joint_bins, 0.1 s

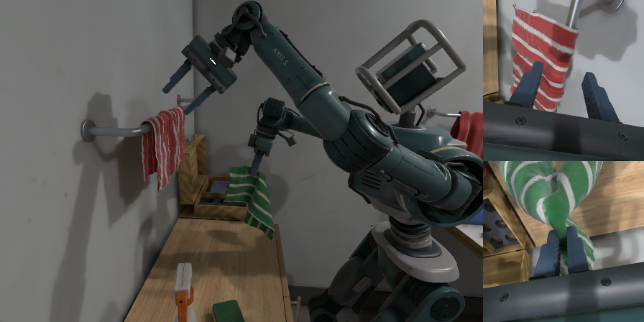R joints 100 29 -78 106 88 -101 80, 450 -80 283, 25 -1 -97, 6 100 0, 10. L joints 114 23 -65 62 67 -93 -58, 635 179 530, 70 -3 -71, 71 -3 70, 50. Torso joints 391. Base. Camera 513 781 585, -2 -95 -30, -100 1 3

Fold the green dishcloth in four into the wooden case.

129 127 126 132 130 129 134 13 128 128 128 128 128 128 128 115 128 128 128 128
